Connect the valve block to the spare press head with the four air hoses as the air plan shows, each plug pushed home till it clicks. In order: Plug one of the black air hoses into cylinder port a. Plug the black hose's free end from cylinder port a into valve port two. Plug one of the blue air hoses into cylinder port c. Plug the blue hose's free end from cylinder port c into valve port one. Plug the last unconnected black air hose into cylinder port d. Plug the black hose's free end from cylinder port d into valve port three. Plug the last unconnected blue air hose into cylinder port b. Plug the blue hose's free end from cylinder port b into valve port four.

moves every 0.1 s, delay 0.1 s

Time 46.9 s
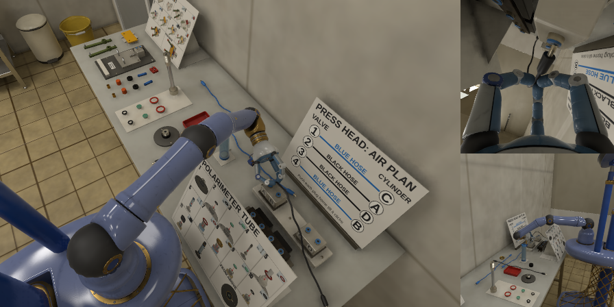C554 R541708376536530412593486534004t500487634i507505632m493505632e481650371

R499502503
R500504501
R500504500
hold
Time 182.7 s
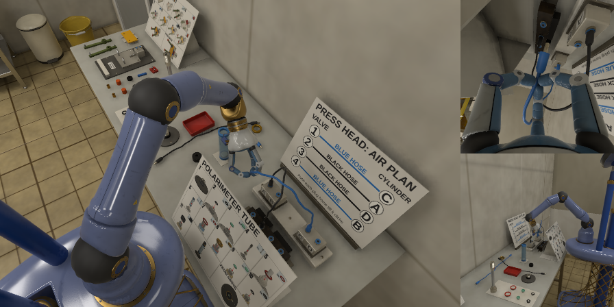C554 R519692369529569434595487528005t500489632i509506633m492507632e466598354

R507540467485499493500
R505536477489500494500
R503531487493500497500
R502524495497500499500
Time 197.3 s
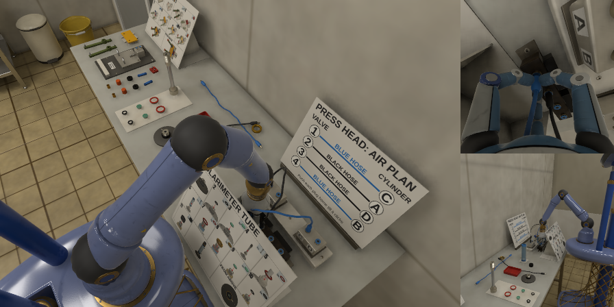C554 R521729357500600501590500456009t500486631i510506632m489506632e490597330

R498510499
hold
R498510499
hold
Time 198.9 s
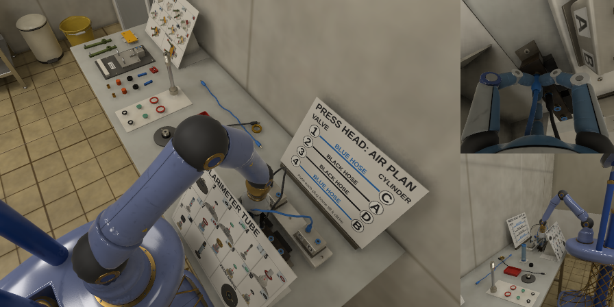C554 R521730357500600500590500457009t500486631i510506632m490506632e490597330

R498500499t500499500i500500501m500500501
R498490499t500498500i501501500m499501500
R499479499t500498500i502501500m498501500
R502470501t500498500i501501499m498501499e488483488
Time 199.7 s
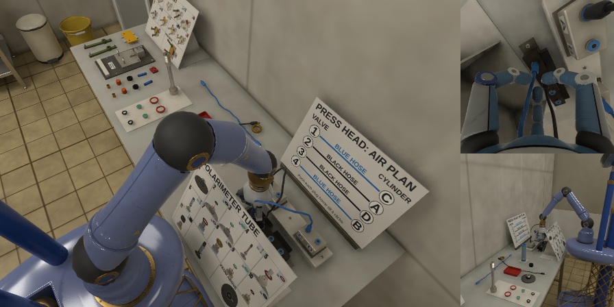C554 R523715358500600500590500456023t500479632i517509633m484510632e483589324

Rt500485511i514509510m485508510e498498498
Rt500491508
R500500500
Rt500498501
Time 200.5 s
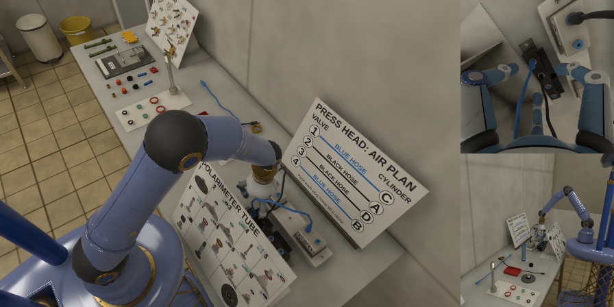C554 R524709359500600500590501456066t500458643i535521643m465520643e481587323

R487498528500473499500t500511491i490494491m510494491
R484496533500471500500t500507497i499499501m502499500
R480492535500475500500t500506499i493495499m509495498
R475486539500480500500t500495502i498499498m502499498
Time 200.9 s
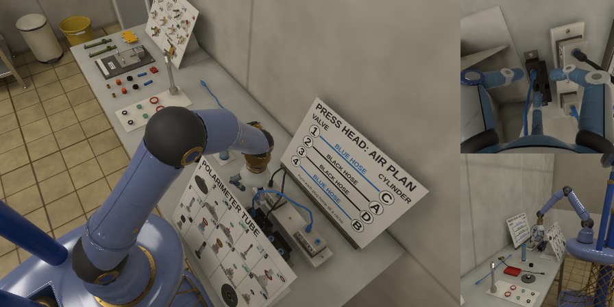C554 R519708369500600500599500489045t500470634i526515634m473516635e481588326

R469479540500482501500t500500497i493496496m507496496
R464472539499480501500t500506497i495498498m505497498
R460466535499477502500t500502498i494497497m506496497
R458463533499475502500t500507496i487492493m514492493
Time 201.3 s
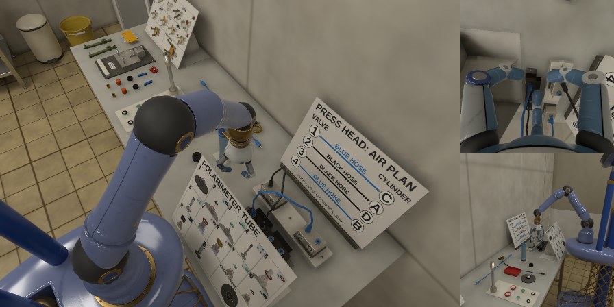C554 R506699386500600499598501520036t500471634i521512632m479512633e475586331

R456466533499475502500t500504499i500499500m501500500e488495504
R453475532499474503500t500506498i497498499m504498499
R450488531499474503500t500500501i506503504m494503504
R445501531499474503500t500501501
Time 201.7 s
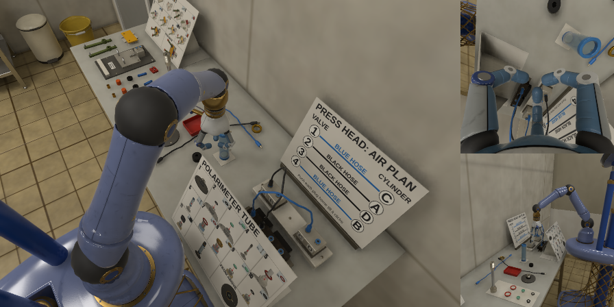C554 R487686399498600497584504554022t500477632i515509630m485509630e469584333

R442509531499474504500
R441511531500474504500
R444515529501475504500
R447522526500475504500
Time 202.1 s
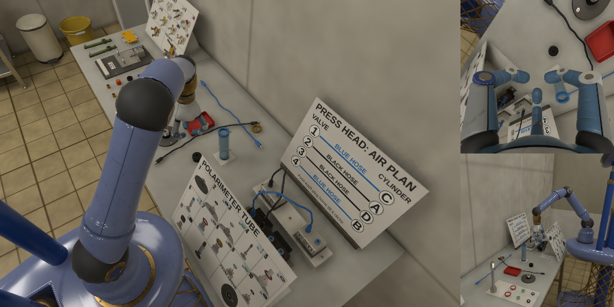C554 R463688412495600494557508582027t500478632i519510632m482510632e466589343

R455533522500480503500
R463546518501490501500
R470555513501497501500e495531531
R479560509e497534528
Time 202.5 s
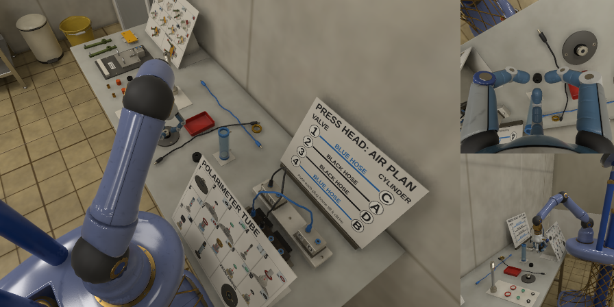C554 R443702422493599491531510594027t500478632i519510632m481510633e462599358

R488558506e498532524
R495551502e499527518
R500541500e500522513
R502530500e501517509
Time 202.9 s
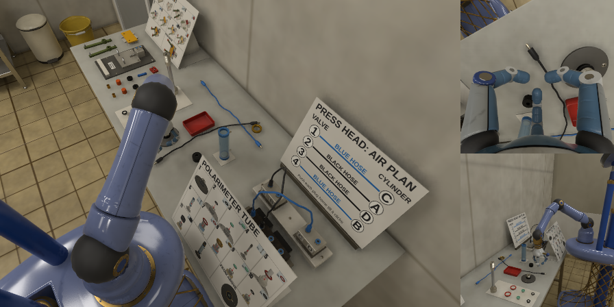C554 R436726424493599491531511595027t500478632i519510632m481510633e461613369

R501517500e501510505
hold
R501501499
hold
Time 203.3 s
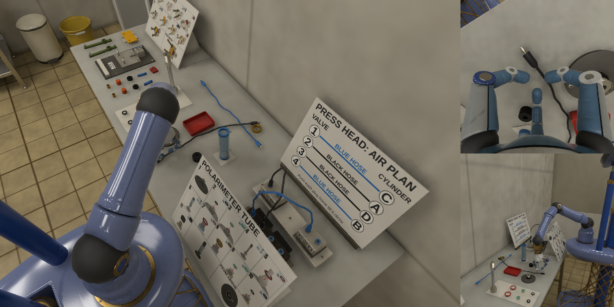C554 R436735424493599492531510595027t500478632i519510632m481510633e461618371

hold
R502509500500503500500
R504517499500506500500
R504518499500505500500
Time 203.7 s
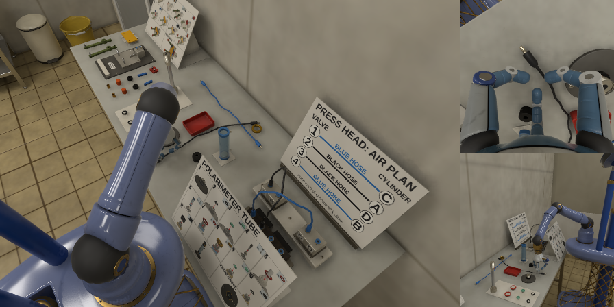C554 R437736424493599492533510594027t500478632i519510632m481510633e461619372

R502514499
R501511500501501500500
R500509500
R500505500
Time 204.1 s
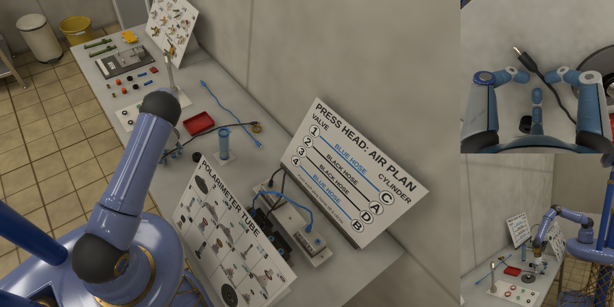C554 R438743424492599493537510592027t500478632i519510632m481510633e461623373

hold
R499503499499500500500m498502502
Ri500501501m498502503
Rm498502503
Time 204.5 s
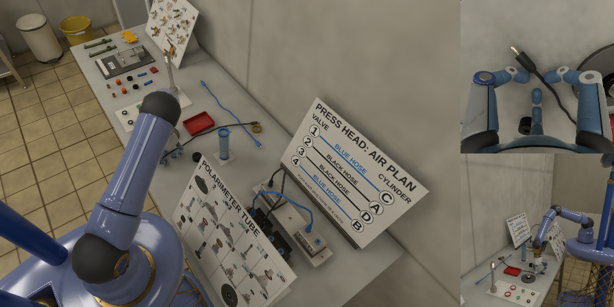C554 R438743424493599493538509592026t500478632i519510632m482510631e461623374

Rt500503500i498500501m500501503
Rt500505500i496498501m502499502
Rt500505500m503499502
Rt500504500i496498500
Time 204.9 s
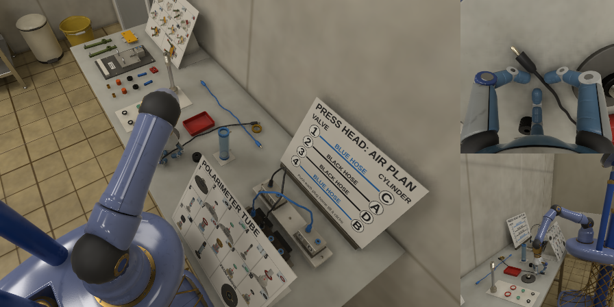C554 R438743424493599493538509592024t500481633i518510632m482510631e461623374

Rt500504500i496498500m503499501
Ri496498501m503499502
Rt500504500m502499502
Rt500504500i497498501m502499502
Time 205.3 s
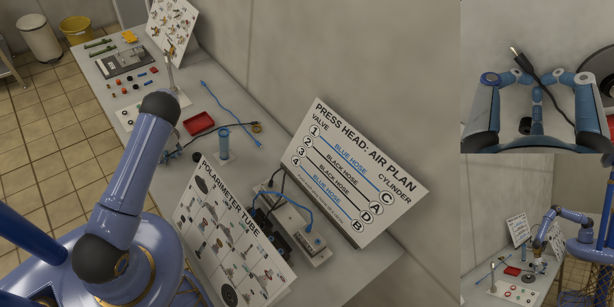C554 R438743424493599493538509592013t500485633i513507632m487508631e461623374

Rt500504500i497498501m503499502
hold
R499504499m503498501
Rt500506496i493496495m506497496
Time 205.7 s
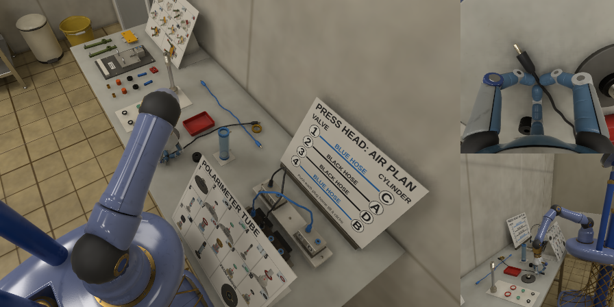C554 R438743424493599493538509592009t500488633i511506633m489506632e461623374

Rt500511492i486492489m512493491
R499502499t500513491i485491488m514492489
R500497499t500510493i486493490m512493492
R500491499t500509494i487493491m511494493
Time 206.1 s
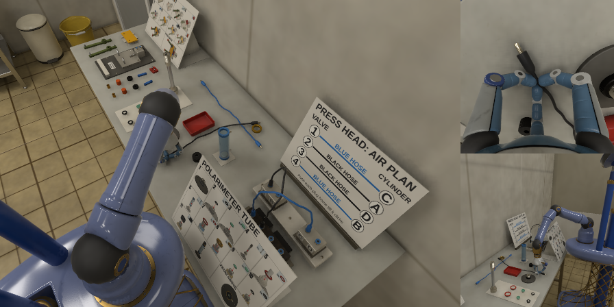C554 R438743424493599493538510592006t500490632i510505631m490506630e461624374

R500485500t500508494i488494492
R499480500t500508495i489494493m510494494
R500478500500500500500t500507495i490494493m509495494
R500478500i490495494
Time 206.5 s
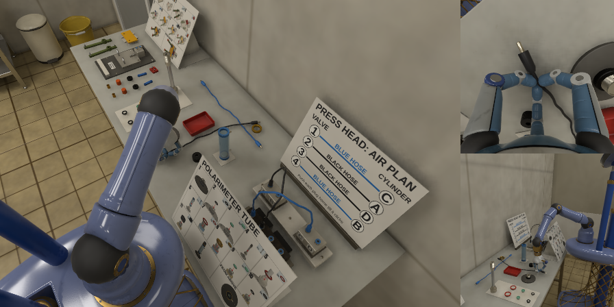C554 R438738424492599493537510592005t500490632i510505632m490506631e461620372

R500483500t500506496i491495494m508496495
R500490500m507496495
Ri492496495m507496496
hold
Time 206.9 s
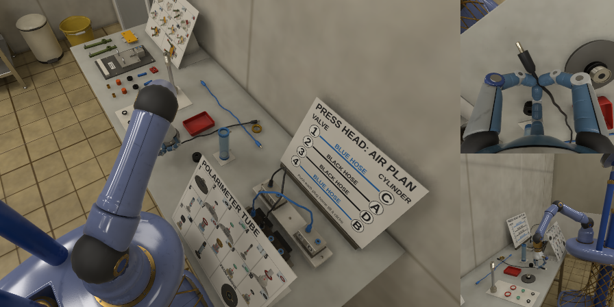C554 R438731424493599493538509592006t500490632i510505632m490505631e461615370

Rt500505496m506497496
Rt500505497
R499496499i493496495m506497496
R497478498
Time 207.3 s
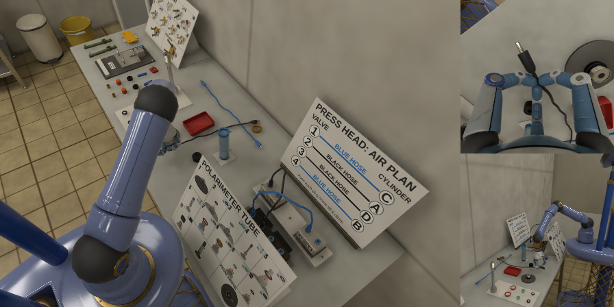C554 R438731424492599493537510592006t500490632i510505632m490505632e461615370

R494457496i493497496
R492447495e498470480
R491446495
R492446496m505498497
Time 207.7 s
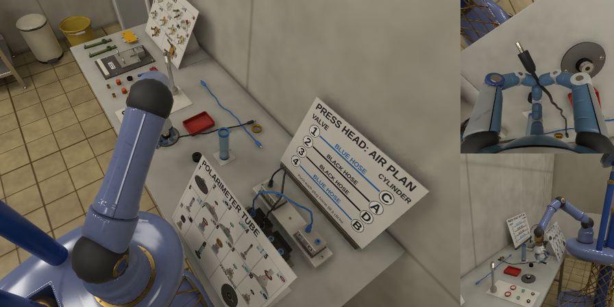C554 R435716422493599493538509592006t500490633i510505633m490505632e460606364

R492446495t500504497
R493446494500499500500
R493446494i494497496
R494448493500499499500
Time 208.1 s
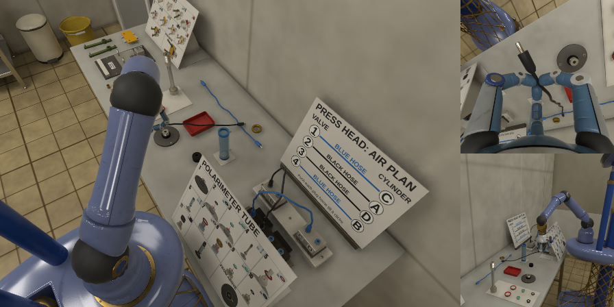C554 R432693421493600494537509592006t500490633i510505633m490505632e457594354

R495449493500498499500
R497449491500497499500
R498449490501496499500
R499451490501496498500
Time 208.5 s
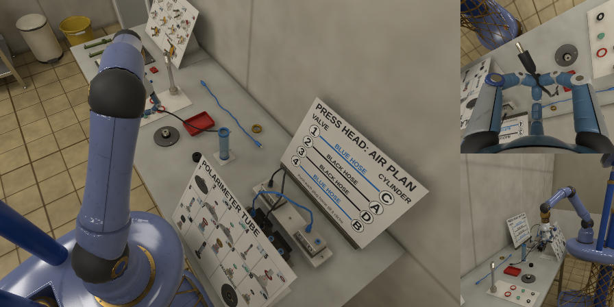C554 R430671417494600495535507594006t500490632i510506633m490505632e453585345

R499451489501496498500
R500450489502496498500e494488480
R500450488502496498500
R500451488501496498500
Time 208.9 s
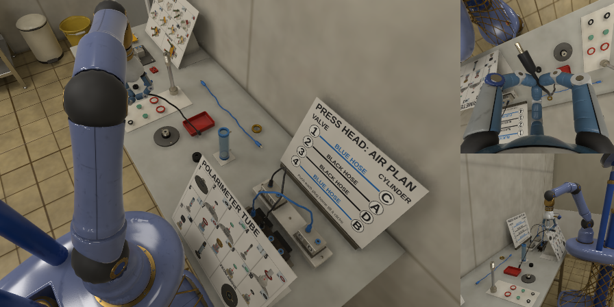C554 R430650413497600498529503596006t500491632i510506633m490505632e450579335

R499455490501496498500
R500472494501498498500
R500490498
hold
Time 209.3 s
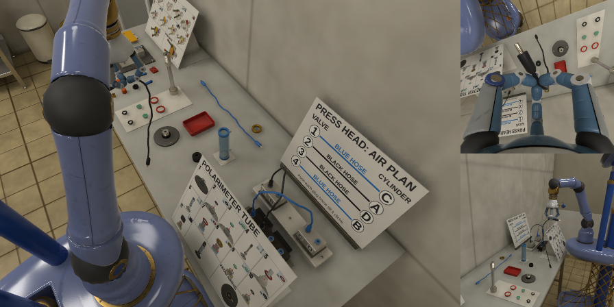C554 R430632409500600501524500597005t500491632i510506633m490505632e447576329

hold
hold
hold
hold
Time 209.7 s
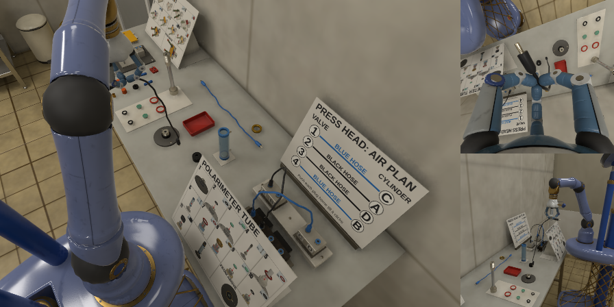C554 R430632409500600500524500597005t500491632i510506633m490505632e447576329

hold
hold
hold
hold
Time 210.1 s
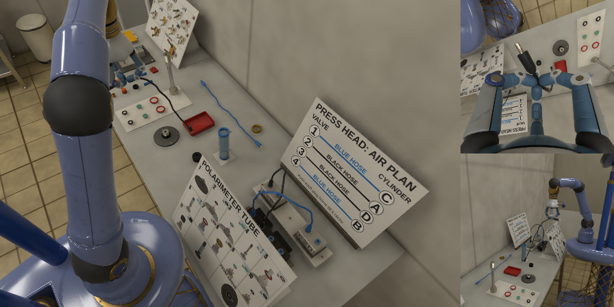C554 R430632409500600500524500597005t500491632i510506633m490505632e447576329

hold
hold
hold
hold
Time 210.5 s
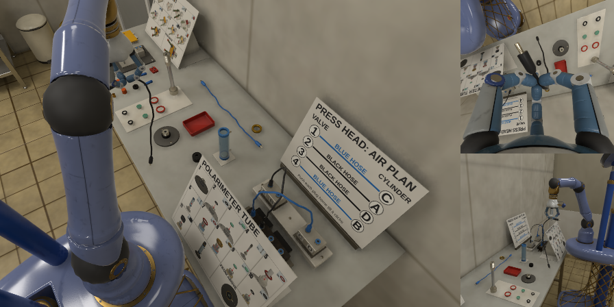C554 R430632409500600500524500597005t500491632i510506633m490505632e447576329

hold
hold
hold
hold
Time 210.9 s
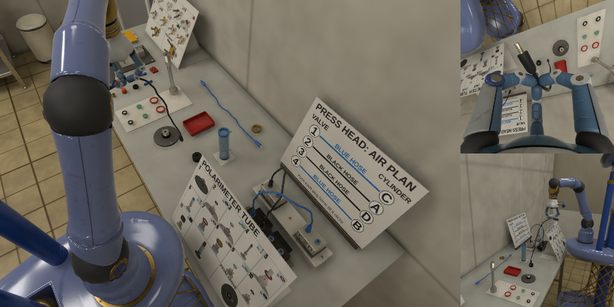C554 R430632409500600500524500597005t500491632i510506633m490505632e447576329

hold
hold
hold
hold
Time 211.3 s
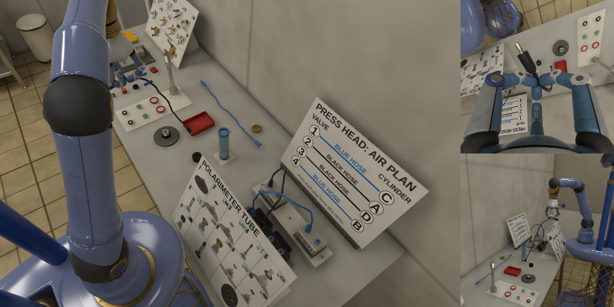C554 R430632409500600500524500597005t500491632i510506633m490505632e447576329

hold
hold
hold
hold
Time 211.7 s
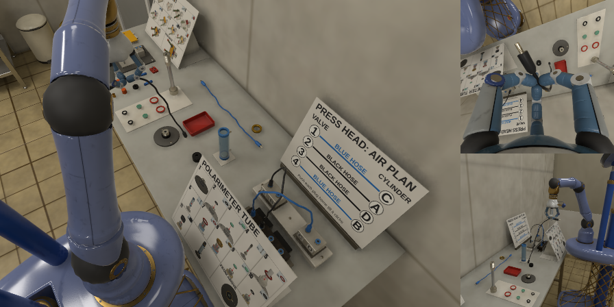C554 R430632409500600500524500597005t500491632i510506633m490505632e447576329

hold
hold
hold
hold
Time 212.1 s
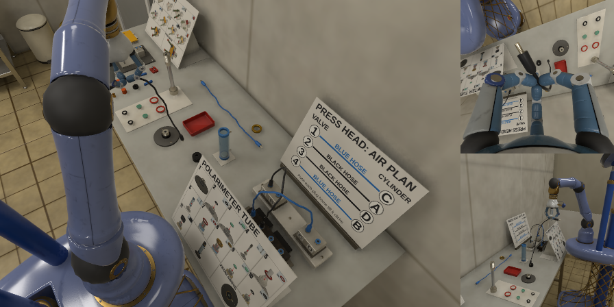C554 R430632409500600500524500597005t500491632i510506633m490505632e447576329

hold
hold
hold
hold
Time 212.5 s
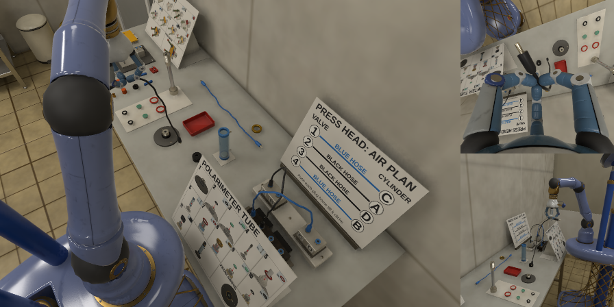C554 R430632409500600500524500597005t500491632i510506633m490505632e447576329

hold
hold
hold
hold
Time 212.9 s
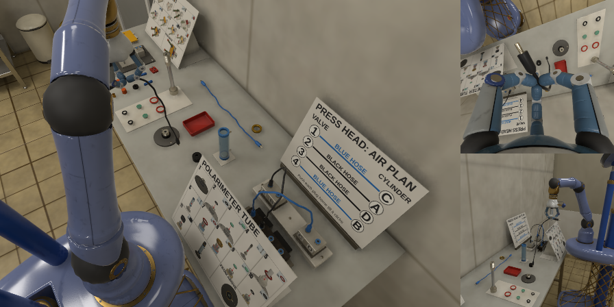C554 R430632409500600500524500597005t500491632i510506633m490505632e447576329

hold
hold
hold
hold
